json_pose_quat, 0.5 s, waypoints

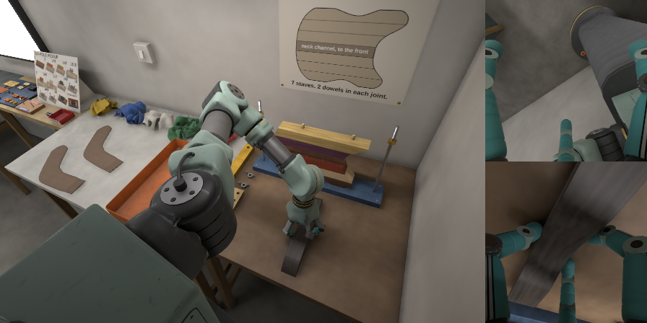R 26 -532 16, 0 0 -100, 98 18 0, 51, tips 0 -38 146, 25 18 144, -25 18 145. L 340 176 532, 0 0 -100, 0 -100 0, 142, tips 0 82 147, 71 -41 147, -71 -41 147. Base. Camera -165 -105 787, 49 -52 -70, -80 -59 -11
{"right": {"position": [0.026, -0.532, 0.016], "rotation": [0.000, -0.640, -0.768, 0.000], "gripper": 0.051, "thumb": [0.000, -0.038, 0.146], "index": [0.025, 0.018, 0.144], "middle": [-0.025, 0.018, 0.145]}, "left": {"position": [0.340, 0.176, 0.532], "rotation": [0.000, -1.000, 0.000, 0.001], "gripper": 0.142, "thumb": [0.000, 0.082, 0.147], "index": [0.071, -0.041, 0.147], "middle": [-0.071, -0.041, 0.147]}, "base": [0.000, 0.000, 0.000]}

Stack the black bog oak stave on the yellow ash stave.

{"right": {"position": [0.026, -0.533, 0.045], "gripper": 0.036, "thumb": [0.000, -0.023, 0.143], "index": [0.020, 0.006, 0.142], "middle": [-0.020, 0.006, 0.142]}, "left": {"rotation": [0.000, -1.000, 0.000, 0.000]}, "base": [0.000, 0.000, 0.001]}
